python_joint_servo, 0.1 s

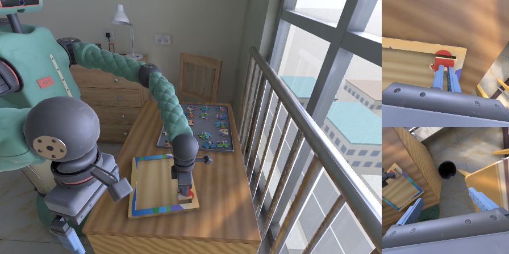R joints 107 63 -95 81 -84 101 -162, 828 -594 325, 0 0 -100, 0 -100 0, 110. L joints 86 -8 -95 50 -90 84 -103, 905 -280 60, 0 0 -100, 32 -95 0, 10. Torso joints 563. Base. Camera 1053 -779 702, -21 80 -56, 96 26 2
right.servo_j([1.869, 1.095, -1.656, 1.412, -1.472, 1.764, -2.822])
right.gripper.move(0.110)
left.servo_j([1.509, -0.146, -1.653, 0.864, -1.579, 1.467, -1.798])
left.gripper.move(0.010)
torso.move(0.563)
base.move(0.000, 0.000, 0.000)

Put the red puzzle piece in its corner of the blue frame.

left.servo_j([1.506, -0.148, -1.654, 0.862, -1.581, 1.464, -1.798])
left.gripper.move(0.000)
